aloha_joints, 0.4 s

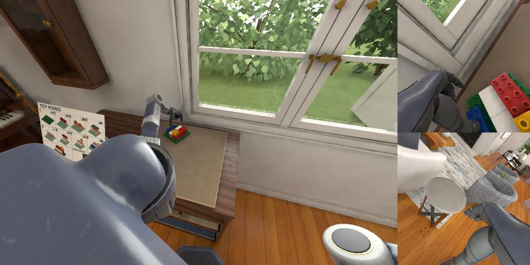R joints -13 68 42 96 -102 -115 47, 366 -416 1054, 2 -1 -100, -65 -76 -1, 96, tips 15 -12 123, 21 106 124, 4 106 125, -13 107 122, -28 104 102. L joints 69 62 -23 34 49 -71 -54, 448 694 831, -2 -1 -100, -99 -11 2, 51, tips 17 -3 125, 15 -94 125, 6 -44 74, -10 -41 65, -21 -39 60. Torso joints 543. Base. Head 48 43. Camera 88 64 1409, 49 54 -68, 75 -67 0
[1.205, 1.077, -0.410, 0.596, 0.850, -1.237, -0.934, 0.53, 0.017, -0.003, 0.125, 0.015, -0.094, 0.125, 0.006, -0.044, 0.074, -0.010, -0.041, 0.065, -0.021, -0.039, 0.060, -0.230, 1.195, 0.736, 1.674, -1.776, -2.004, 0.813, 1.00, 0.015, -0.012, 0.123, 0.021, 0.106, 0.124, 0.004, 0.106, 0.125, -0.013, 0.107, 0.122, -0.028, 0.104, 0.102, 0.543, 0.000, 0.000, 0.000, 0.842, 0.750]

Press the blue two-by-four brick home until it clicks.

[1.217, 1.066, -0.399, 0.639, 0.857, -1.250, -0.925, 0.54, 0.016, -0.001, 0.124, 0.015, -0.094, 0.125, 0.006, -0.044, 0.074, -0.010, -0.041, 0.065, -0.022, -0.040, 0.059, -0.230, 1.194, 0.737, 1.677, -1.775, -2.003, 0.812, 1.00, 0.015, -0.012, 0.123, 0.021, 0.106, 0.124, 0.004, 0.106, 0.125, -0.013, 0.107, 0.122, -0.028, 0.104, 0.102, 0.543, 0.000, 0.000, 0.000, 0.840, 0.750]
